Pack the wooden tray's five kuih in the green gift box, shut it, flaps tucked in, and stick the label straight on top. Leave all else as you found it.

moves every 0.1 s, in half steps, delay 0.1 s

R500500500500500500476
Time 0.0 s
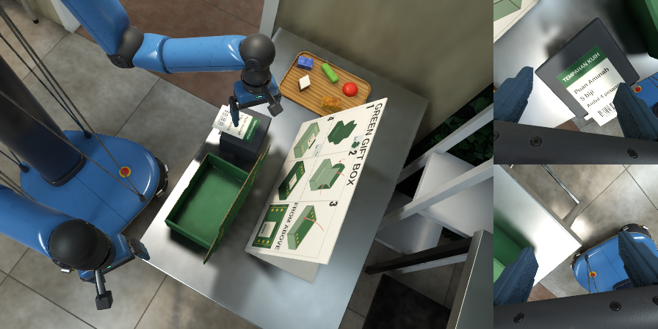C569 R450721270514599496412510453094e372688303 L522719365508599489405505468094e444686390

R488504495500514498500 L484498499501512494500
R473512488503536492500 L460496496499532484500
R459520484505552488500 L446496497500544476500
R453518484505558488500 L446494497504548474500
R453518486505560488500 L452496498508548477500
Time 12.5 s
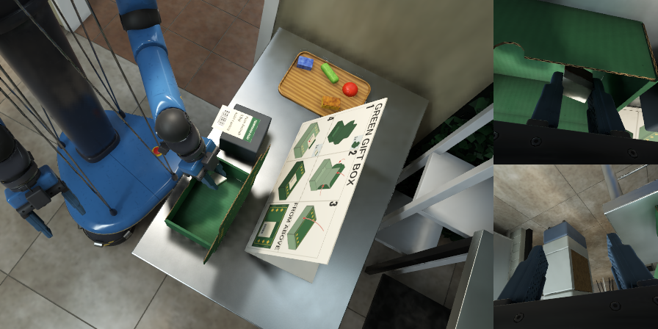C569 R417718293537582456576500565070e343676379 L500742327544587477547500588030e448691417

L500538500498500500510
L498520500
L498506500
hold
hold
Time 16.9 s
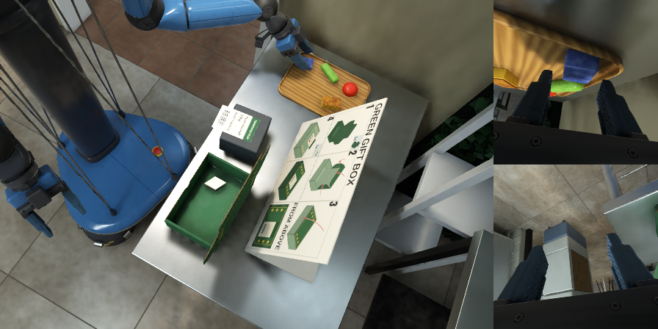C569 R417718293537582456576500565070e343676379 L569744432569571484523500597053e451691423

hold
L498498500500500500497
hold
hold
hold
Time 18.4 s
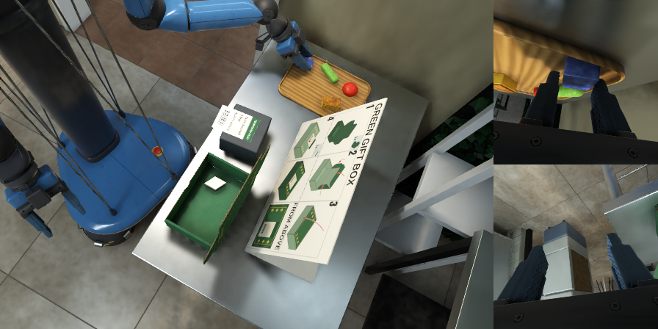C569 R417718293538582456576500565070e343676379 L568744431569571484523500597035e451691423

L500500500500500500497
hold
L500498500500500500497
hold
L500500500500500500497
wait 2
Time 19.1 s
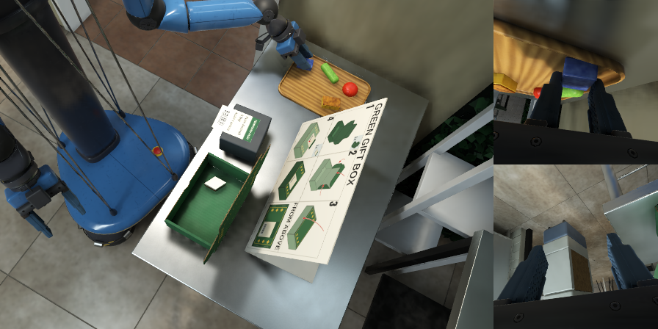C569 R417718293537582456576500565070e343676379 L568744431569571484523500597032e451691423

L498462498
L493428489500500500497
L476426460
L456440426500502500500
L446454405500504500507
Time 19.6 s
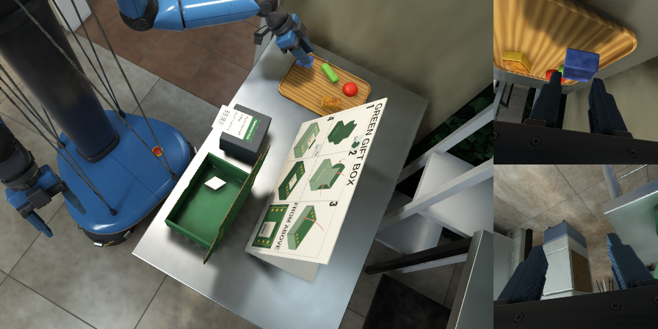C569 R417718293537582456576500565070e343676379 L563730423569571484523500597030e443691422

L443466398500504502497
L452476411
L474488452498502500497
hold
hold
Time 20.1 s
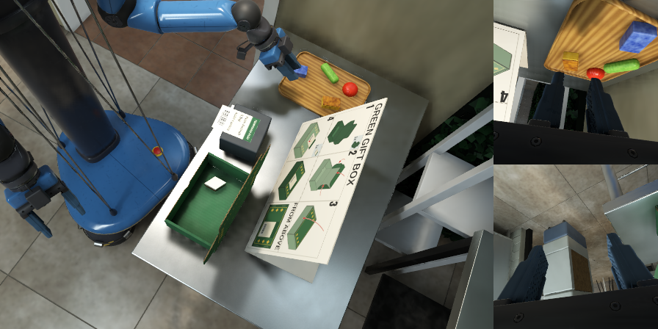C569 R416718293538582456576500565070e343676379 L553724406568571483525500597026e434691423

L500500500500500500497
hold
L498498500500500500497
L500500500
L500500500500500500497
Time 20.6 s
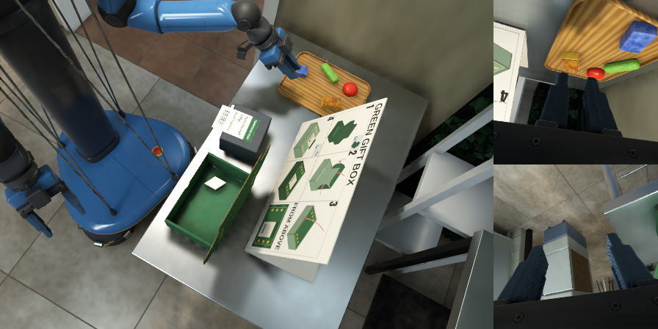C569 R417718293538582456576500565070e343676379 L553724406568571483524500597020e434691423

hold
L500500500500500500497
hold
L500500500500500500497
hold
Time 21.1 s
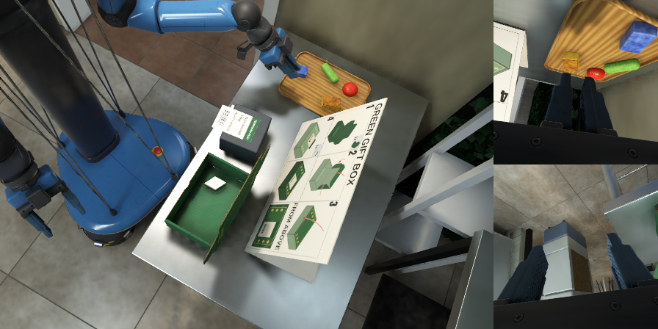C569 R417718293537582456576500565070e343676379 L553724406568571483524500597011e434691423

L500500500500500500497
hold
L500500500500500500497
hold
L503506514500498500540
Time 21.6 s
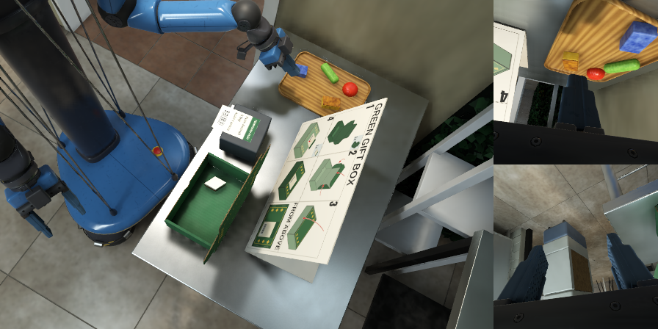C569 R417718293537582456576500565070e343676379 L553724406568571483524500597000e434691423

L509518537500496500540
L513524553500494500540
L515528560500492498540
L513528559500492498540
L513528559500494500534
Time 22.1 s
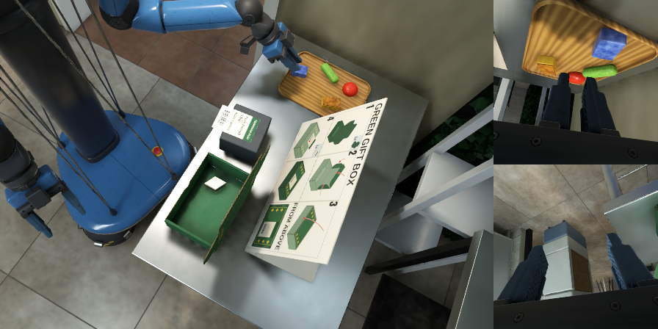C569 R417718293538582456576500565070e343676379 L557731419569571487519500598032e436691421

L510522545500494500500
L504510520
hold
hold
hold
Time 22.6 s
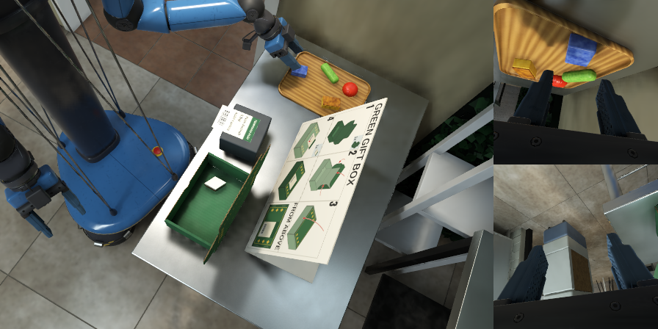C569 R417718293537582456576500565070e343676379 L558734425570571488516500599051e438691421

L518524498
L535550495500502500500
L528556497
L514548497
L506528499
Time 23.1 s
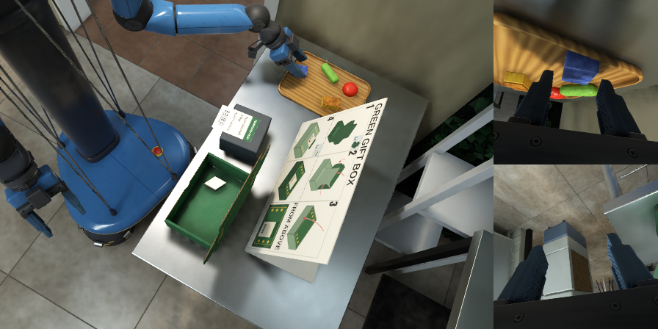C569 R417718293537582456576500565070e343676379 L564745424570571488517500598051e444691422

hold
hold
L498498500500500500497
hold
hold
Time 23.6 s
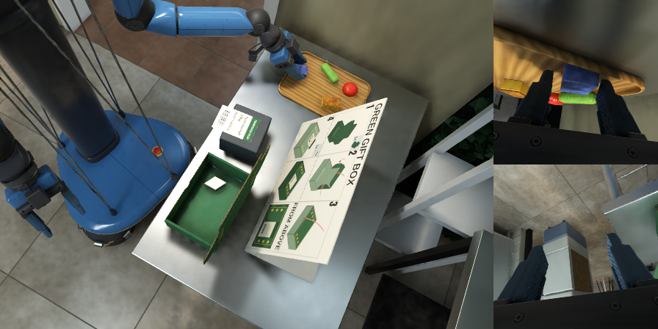C569 R417718293538582456576500565070e343676379 L564746424570571488517500598051e444691422

hold
L500500500500500500497
hold
L500498500500500500497
hold
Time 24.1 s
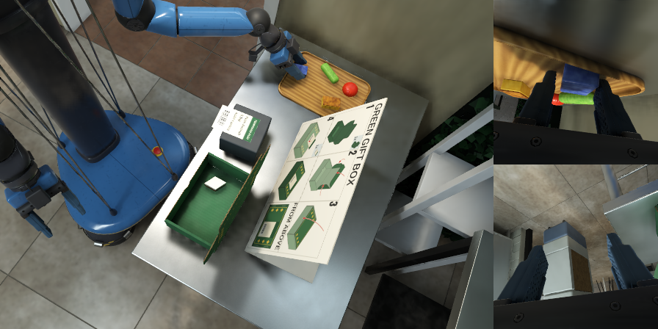C569 R417718293538582456576500565070e343676379 L564746424570571488517500598042e444691422

L500500500500500500497
hold
L500500500500500500497
hold
L500500500500500500497
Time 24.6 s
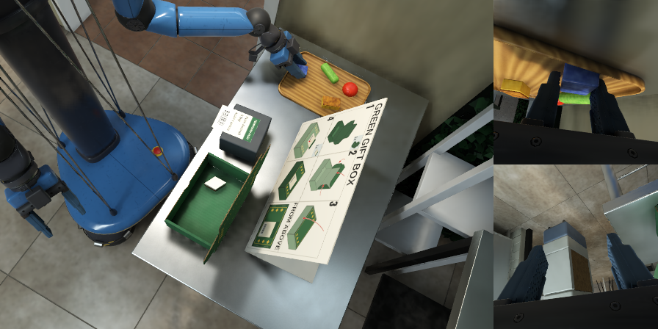C569 R417718293538582456576500565070e343676379 L564746424570571488517500598036e444691422

hold
L500500500500500500497
hold
L500500500500500500497
hold
hold
L500500500500500500497
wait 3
L498462498
L493426489
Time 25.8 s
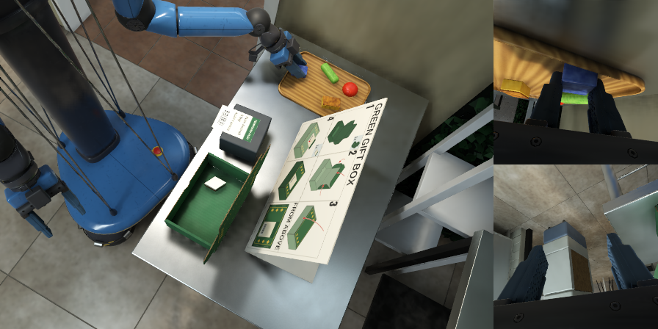C569 R417718293537582456576500565070e343676379 L564743424570571488517500598032e444691422

L474424455500504500500
L455438422500506502500
L442454402500506502500
L441464396500508500500
L439470394500508500500
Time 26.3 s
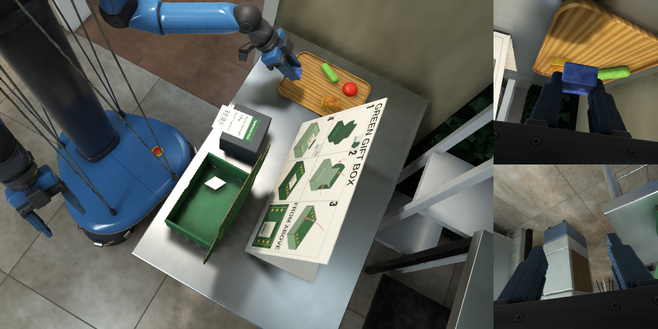C569 R416718293537582456576500565070e343676379 L551727404568571485522500598032e432690424

L439474394500508502500
L439478394500510502500
L439478394498510500500
L437480392498508502500
L439482392500508502500
